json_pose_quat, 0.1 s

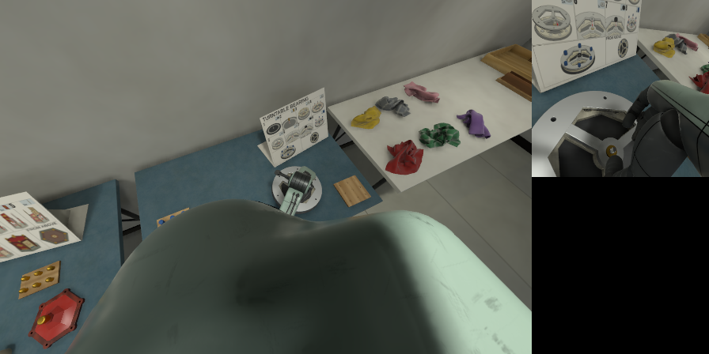R 354 -352 870, 6 9 -99, 41 -91 -6, 30, tips 22 22 131, 22 90 132, 8 52 90, -14 48 80. Base. Camera 86 -31 1678, 41 -22 -89, -47 -88 0
{"arm": {"position": [0.354, -0.352, 0.870], "rotation": [0.040, -0.977, -0.207, -0.037], "gripper": 0.030, "thumb": [0.022, 0.022, 0.131], "index": [0.022, 0.090, 0.132], "middle": [0.008, 0.052, 0.090], "ring": [-0.014, 0.048, 0.080]}, "base": [0.000, 0.000, 0.000]}

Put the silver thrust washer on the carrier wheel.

{"arm": {"position": [0.373, -0.318, 0.870], "rotation": [0.035, -0.967, -0.250, -0.035], "gripper": 0.024, "thumb": [0.022, 0.027, 0.129], "index": [0.022, 0.086, 0.130]}}
